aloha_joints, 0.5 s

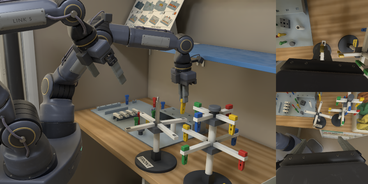R joints -26 -22 2 114 -5 66 -22, 308 -134 405, 38 41 -83, 73 -68 0, 110. L joints -48 59 -74 68 33 77 14, 579 149 251, 9 8 -99, 46 -89 -3, 13. Torso joints 584. Base. Camera 404 -973 597, -1 96 -28, 100 1 2
[-0.834, 1.030, -1.283, 1.190, 0.568, 1.339, 0.243, 0.12, -0.454, -0.389, 0.032, 1.985, -0.089, 1.157, -0.382, 1.00, 0.584, 0.000, 0.000, 0.000]

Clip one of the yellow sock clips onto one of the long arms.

[-0.833, 1.041, -1.272, 1.185, 0.574, 1.330, 0.255, 0.06, -0.454, -0.390, 0.031, 1.986, -0.088, 1.157, -0.382, 1.00, 0.584, 0.000, 0.000, 0.000]
